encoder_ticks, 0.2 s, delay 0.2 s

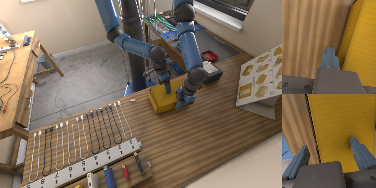R joints -25 2 93 3 -82 -62, 459 -21 92, 19 16 -97, 98 -6 18, 89. L joints -18 38 32 15 -64 -81, 604 -12 59, 4 -27 -96, -100 5 -5, 0. Torso joints 792. Base. Camera 898 -320 688, -59 19 -78, 39 92 -6
1760,2075,3107,2087,1121,1343,89,1842,2486,2414,2224,1316,1127,0,792,0,0,2048

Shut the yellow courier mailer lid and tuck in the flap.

1771,2094,3065,2111,1109,1334,89,1842,2487,2412,2224,1316,1127,1,792,0,0,2048
